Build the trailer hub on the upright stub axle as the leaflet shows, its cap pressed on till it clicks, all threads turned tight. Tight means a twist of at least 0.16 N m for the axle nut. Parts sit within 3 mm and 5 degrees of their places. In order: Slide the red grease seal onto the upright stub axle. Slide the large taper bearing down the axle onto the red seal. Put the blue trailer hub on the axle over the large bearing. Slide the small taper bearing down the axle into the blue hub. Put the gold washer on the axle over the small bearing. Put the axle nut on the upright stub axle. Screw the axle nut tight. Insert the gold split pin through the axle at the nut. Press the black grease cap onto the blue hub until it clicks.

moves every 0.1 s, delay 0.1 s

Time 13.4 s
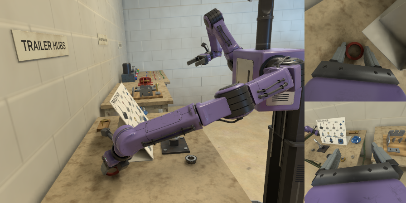C515 R565539614411531465463499593094e589472570 L452610424458575550577501564055e556543394

L528440493500499500500
L537441496500498499500
L545445501
L551450506501498499500
L555456512501498499500
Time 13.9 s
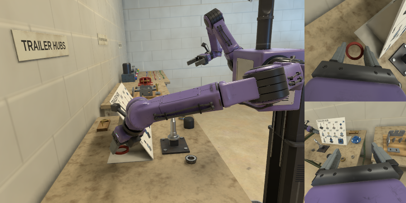C515 R565539614411530465463499593094e589472570 L467586423456575549575501566055e571529377

L558462518500498499500
L559468525500498499500
L558473532500498499500
L555477539
L552482545500498500500
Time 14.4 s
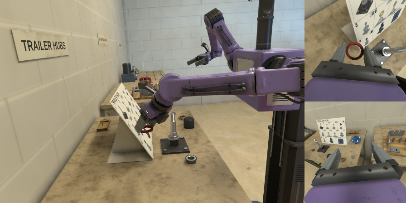C515 R565539614411531465463499593094e589472570 L490573433455575548573500568055e588526366

L548486551500498500500
L544490555500498500500
L539494559500498499500
L535498561
L529502558
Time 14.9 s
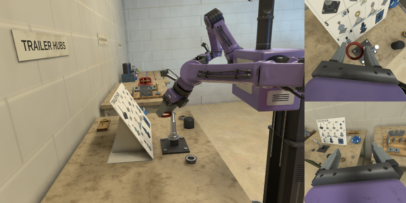C515 R565539614411531465464499593094e589472570 L508569455454576546571500571055e588523367

L523505551501500500500
L516507537
L510507524
L505505512
hold
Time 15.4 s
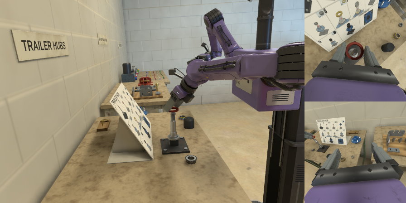C515 R565539614411531465464499593094e589472570 L514571470454575546571500571055e580518372

hold
hold
hold
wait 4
L500511499
L499524499500499501500
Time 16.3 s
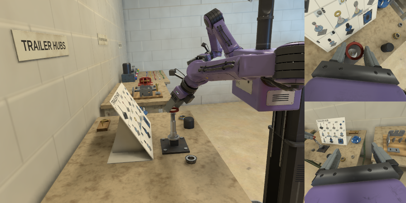C515 R565539614411531465463499593094e589472570 L514572471454575547571500571055e580518372

L499543499
L500555499
L500560499
L501557500
L501545500
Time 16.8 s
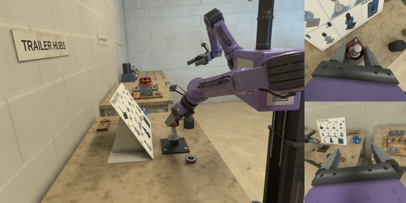C515 R565539614411531465463499593094e589472570 L514593470453575546570500571055e575525374

L501532500
L501522500
L501518500
L501516500
L500515499
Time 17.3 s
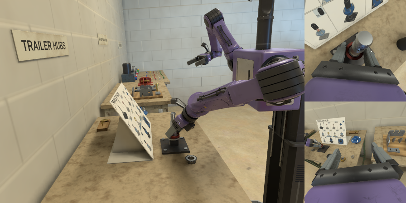C515 R565539614411530465463499593094e589472570 L514602471452574546570501571055e573529375

L500513499
hold
hold
hold
hold
L500508499
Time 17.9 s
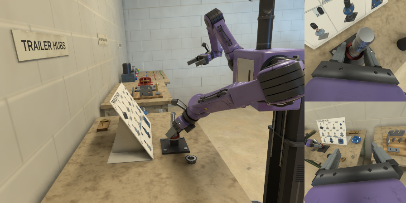C515 R565539614411530465463499593094e589472570 L514603471451573548570500571055e573529375

L500504499
L500501499
L500499499
hold
hold
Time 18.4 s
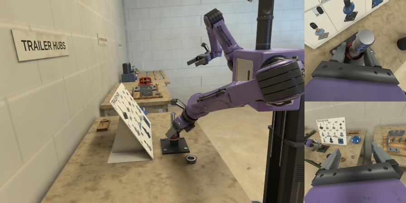C515 R565539614411531465463499593094e589472570 L514603471453575547570500571055e573529375

hold
hold
L500498499500500500517
hold
hold
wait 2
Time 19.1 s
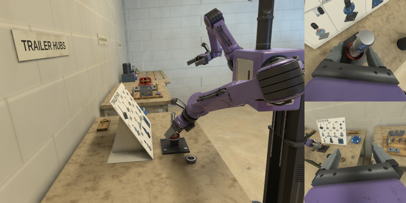C515 R565539614411531465463499593094e589472570 L514602470453575546570500571072e573528375

hold
L505492496
L510481491
L517467484
L521455481
L518445488
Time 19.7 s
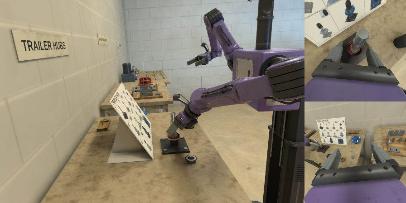C515 R565539614411531465463499593094e589472570 L518593466453575546570500571072e581526370

L511439500499502499500
L498441519498503499500
L487446535498504498500
L479456550498504498500e455462538
L477464560498505498505e450465547
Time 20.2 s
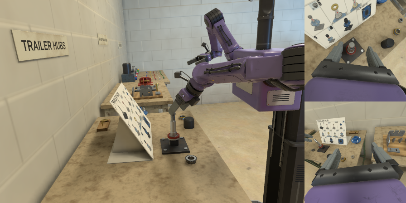C515 R565539614411531465464499593094e589472570 L518570473455576546573501569072e579515373

L481474567498505498500
L486482571498505498500
L494490573498505498500
L501497574499505498500
L510506573499506499500
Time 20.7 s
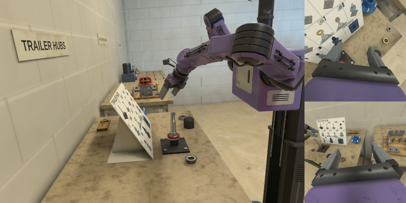C515 R565539614411531466464499593094e589472570 L512563502461580547577500563077e560505398

L517513571499505499500
L525520567498505499500
L530524564498505498500
L535530559498505498500
L537535556498505498500
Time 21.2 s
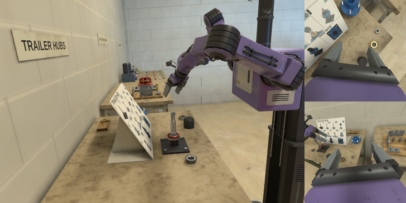C515 R565539614411531466464499593094e589472570 L522570530467582547582500557077e551504423

L537541551498505499500
L536545548499505499500
L532551544499504499500
L528555541
L519555534500502500500
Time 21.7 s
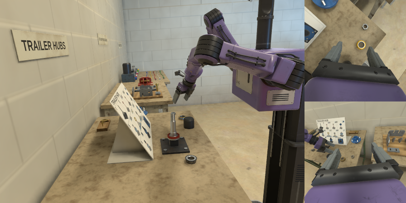C515 R565539614411531466464499593094e589472570 L536589550472584546585500552077e548512446

L511552527
L504541517
L501529510
L500516504
hold
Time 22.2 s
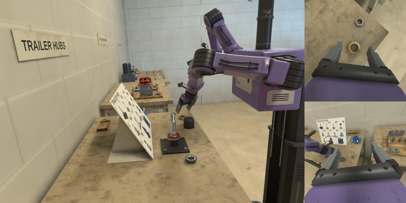C515 R565539614411531465464499593094e589472570 L539605558472584547586500552077e548523457

hold
hold
hold
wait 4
L498506501
L497513503
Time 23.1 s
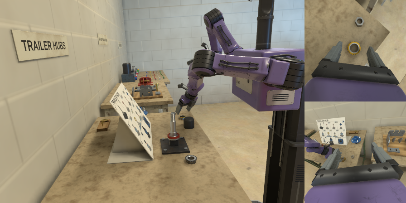C515 R565539614411530465463499593094e589472570 L539606558472584547586500552077e548523457

L496522505499500500500e502513511
L496525506e503514513
L497522506
L498516504
hold
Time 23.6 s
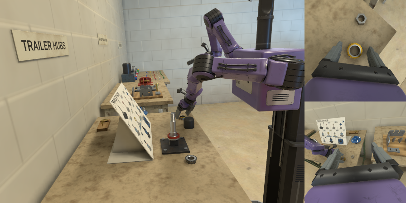C515 R565539614411531465464499593094e589472570 L537614560472584546586500552077e549528461

L499503501
hold
hold
hold
L500500500500500500464
hold
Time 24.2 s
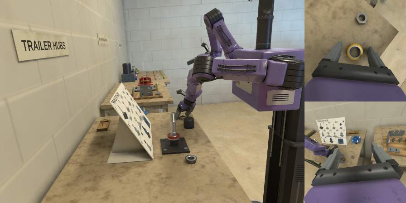C515 R565539614411531465463499593094e589472570 L537615561472584546586500552072e549529461

hold
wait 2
L500496499
L501492499
L500491500
L500494500
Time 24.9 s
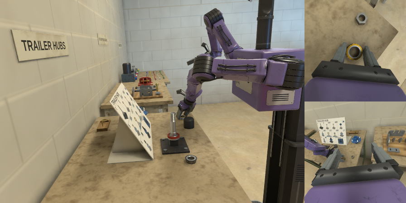C515 R565539614411531465463499593094e589472570 L537614560472584546586500552052e549528461

L500497500
hold
hold
L500491496
L500482490500499500500
L496469478500498500500
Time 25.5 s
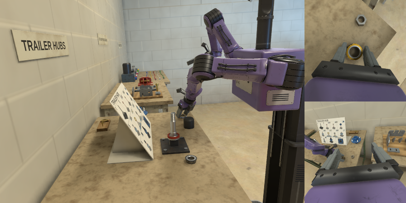C515 R565539614411531465463499593094e589472570 L537612560472584546586500552052e549526459

L493461465500496500500
L489456454500493500500
L487456448500491500500
L485458445500489500500
L485460444500488500500
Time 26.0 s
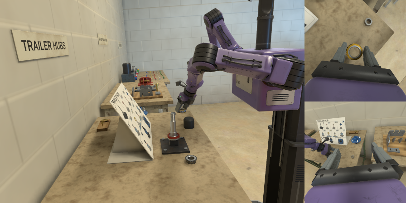C515 R565539614411530465463499593094e589472570 L534596544468584544581500558052e547513442

L484462443500487499500
L484464442500487499500
L483466440500487500500e517475447
L483469438499487500500
L482472437499486500500
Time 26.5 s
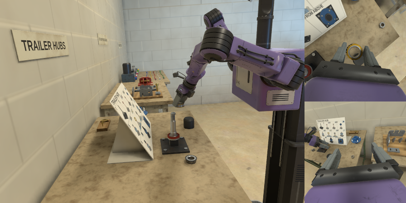C515 R565539614411530465463499593094e589472570 L527581521461584539570500572052e553502420

L482475436499486500500
L482479435500487500500
L482483433500488500500
L482488432500489499500
L482491433500491499500
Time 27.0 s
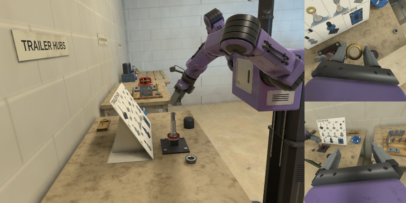C515 R565539614411530465463499593094e589472570 L520571494454583531556500583052e563500397

L484497440
L486501449499497500500
L490505463
L493506476
L496504488
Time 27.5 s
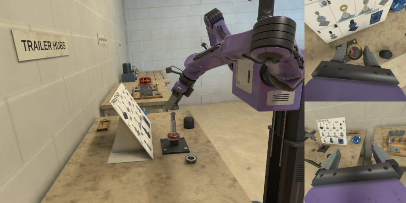C515 R565539613411531465463499593094e589472570 L514571473453584528550500586052e573505383

hold
L500500498
hold
hold
hold
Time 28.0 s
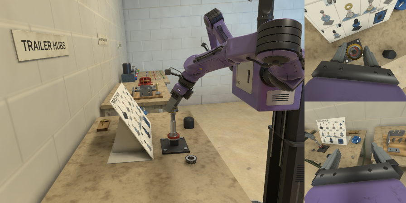C515 R565539614411531465463499593094e589472570 L513572470453584527550500587052e574506382

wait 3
L500508501
L500520501
L500537501
L500550500500499500500
L501554500
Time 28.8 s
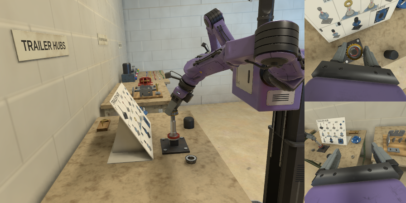C515 R565539614411531465463499593094e589472570 L513579471453584527550500587052e570508383

L501550500
L501540500
L501530499
L501522500
L501516500
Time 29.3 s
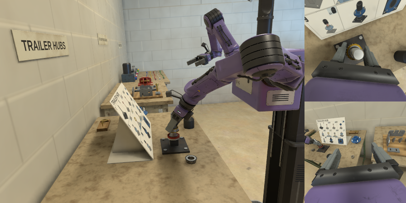C515 R565539614411531465463499593094e589472570 L513597471453584527549500587052e565515385

L501510500
hold
L500502500
hold
hold
L500502500499500500519
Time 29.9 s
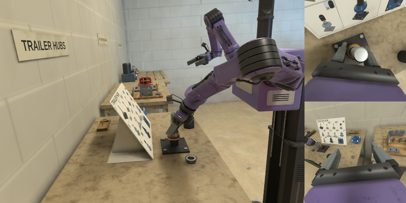C515 R565539614411530465463499593094e589472570 L513600471452584527549500587051e564516386

hold
hold
L500500500
hold
hold
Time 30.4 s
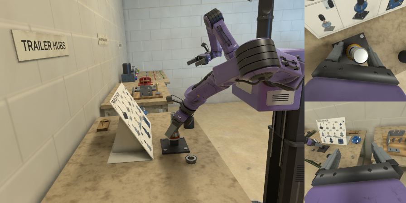C515 R565539614411531465463499593094e589472570 L513601471452584526549501587070e564516386

L504492498
L509482495
L515467491
L520457488500499500500
L521447484500494499500
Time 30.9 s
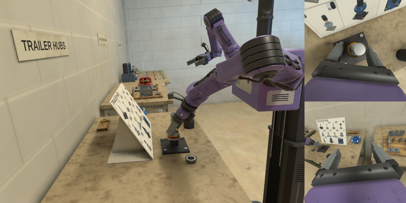C515 R565539614411531465463499593094e589472570 L516594469452584526549501587070e570512382

L518443480500489498500
L510447475499484497500
L503457470499482496500
L495475463499481496500
L489494457499480496500
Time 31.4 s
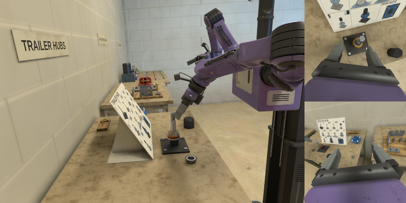C515 R565539614411530465463499593094e589472570 L521574460451585517534500594070e582508375

L486512451499479496500
L486524447499477495500
L488529444499476495500
L490531443499476495500
L493529440500476496500
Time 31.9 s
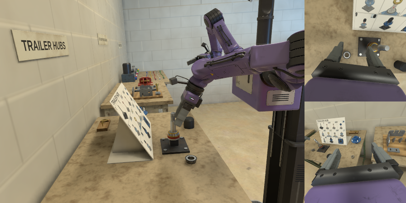C515 R565539614411531465463499593094e589472570 L516579439454589502503500600070e588514369

L494525438500478496500
L496519438500483497500
L497514442500488498500
L499509455
L500505468
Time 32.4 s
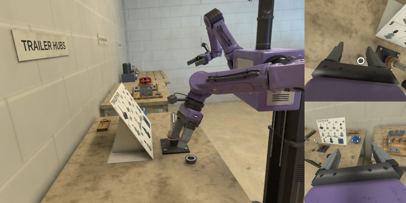C515 R565539614411531465463499593094e589472570 L514588415459591491478499598070e599527363

L500502483
L500501492
hold
hold
hold
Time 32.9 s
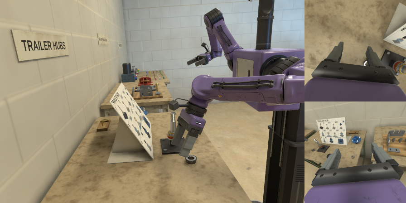C515 R565539614411531465463499593094e589472570 L514589409459591490477500597070e602531362

hold
R498501502
R492502506500501501500
R482505513500503502500e500502507
R470508519500505504500e501502511
R458511526500508505500e502503516
R447513530499510506500e501505519
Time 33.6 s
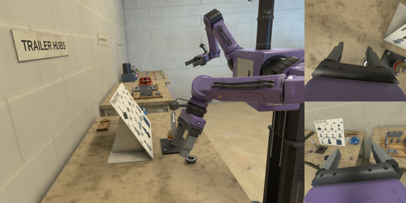C515 R558541618409528468466498594094e589473574 L514589409459591490477500597070e602531362

R437515533499512507500e501507523
R428517533498514508500e502509525
R421517531498515508500e503510527
R416516527496517507500e503511527
R414512522494518506500e504511527
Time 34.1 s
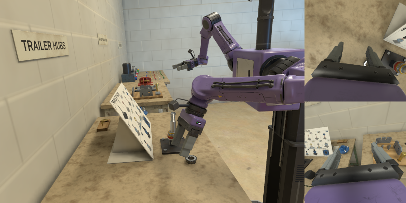C515 R531547631403517483483498599094e590476584 L514589409459591490477500597070e602531362

R415509516492518504500e504512526
R418504509490518503500e505512525 L500500500
R424500503488517501500e506512524
R432495498487515500500e506512522
R441490493486512499500e506511520
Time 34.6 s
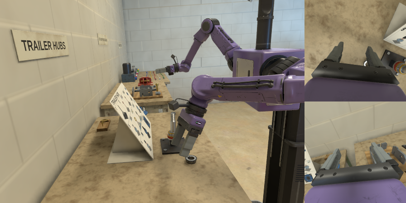C515 R497550636401511506507510599094e592482595 L514589409459591490477500597070e602531362

R450487490486509498500e506510517
R459486489487507497500e506509515
R468487489489505497500e505508512
R477489491491503498500e504506509
R485492493494502499500e503504506
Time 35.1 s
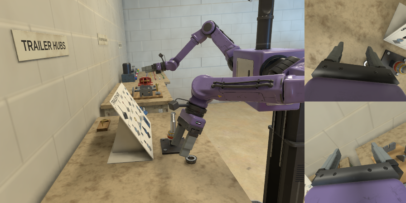C515 R478546632402516515519528594094e594485601 L514589409459591490477500597070e602531362

R492495496496501499500
hold
hold
hold
hold
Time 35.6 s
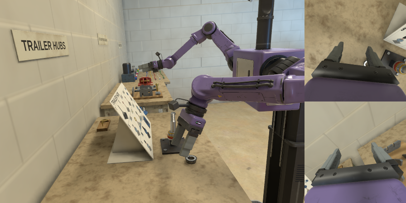C515 R475544631403518515520532593094e594486602 L514589409459591490477500597070e602531362

R499501498500499500500
R495506491500497498500
R489514479501494495500e495508504
R482522464501490491500e491513507
R477530451502486487500e489519511
R475533442503484485500e487523513
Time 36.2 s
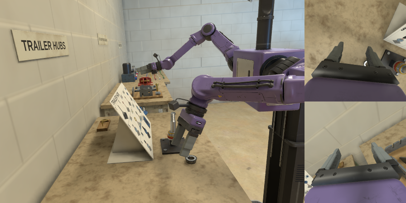C515 R470550621404526506514529595094e592489604 L514589409459591490477500597070e602531362

R476532441506483484500e487528516
R479528445508483484500
R484522455509484485500
R488516470511487486500e494536519
R492509488511491488500e497537519
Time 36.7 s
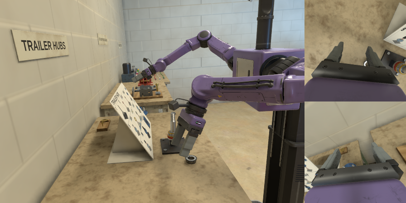C515 R461562600412547489497518598094e586502610 L514589409459591490477500597070e602531362

R495503505512495490500e500534517
R498499517511499491500e502530515
R501497524510501492500e503524512
R503497526508503494500e503520510
R503497523506503496500e503514507
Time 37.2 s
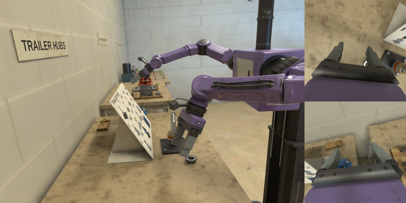C515 R460562606420559495496503600094e587513616 L514589409459591490477500597070e602531362

R503498515e503509505
R501499508
R501500502500501499500
hold
hold
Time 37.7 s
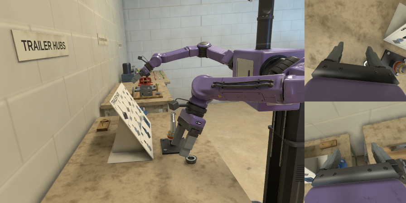C515 R461561610421561498498500600094e587515617 L514589409459591490477500597070e602531362

R500500500
hold
R501504495
R503509487500500499500
R506519473500501494500
R510529460500502488486
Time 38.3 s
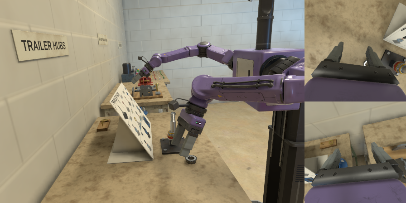C515 R461563607421562499498500600094e587515616 L514589409459591490477500597070e602531362

R513537450500503482500
R515541445500504479500
R516543444500504477500
R516543445500504477500
R513541451500503481500
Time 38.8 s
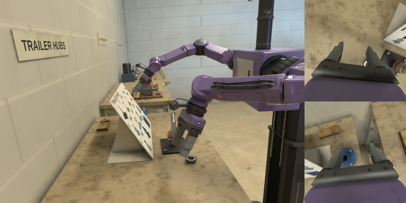C515 R467579587440580502503500600080e576510607 L514589409459591490477500597070e602531362

R510538458499502487500
R506530470499501493500
R503522482
R501513492500500499500
hold
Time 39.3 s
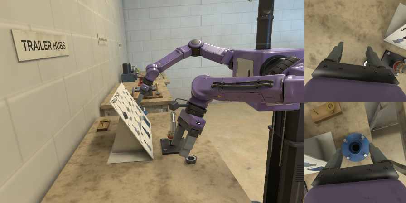C515 R470592573453588503506500600080e569512600 L514589409459591490477500597070e602531362

hold
hold
hold
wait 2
R498507501
R496516501
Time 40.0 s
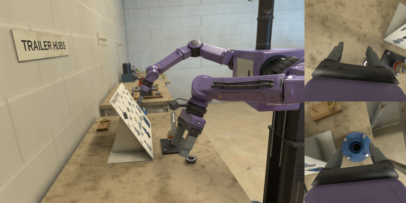C515 R470593572452588503506500600080e568513599 L514589409459591490477500597070e602531362

R494525501
R493529501
R494527501
R496521501
R498512500
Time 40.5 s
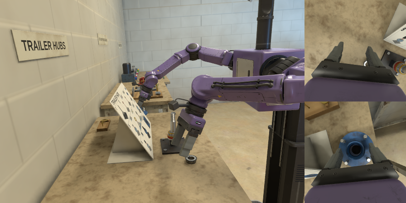C515 R467604573453588503506500600080e565518597 L514589409459591490477500597070e602531362

hold
hold
hold
R500500500500500500468
hold
hold
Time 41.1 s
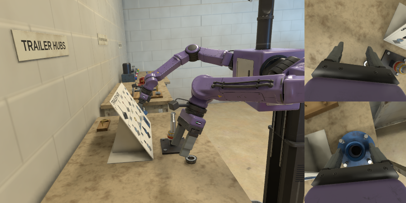C515 R467605573453588503506500600059e564519597 L514589409459591490477500597070e602531362

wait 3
R502489500
R506477499
R514457496
R523437491
R536424485500499502500
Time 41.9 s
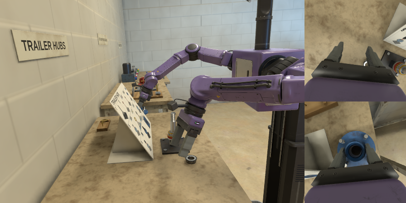C515 R469600573454589503506500600060e568514599 L513590409459591490477500597070e602531362

R545426480
R550434475
R552444472499498501500
R554451468
R555454464500498501500
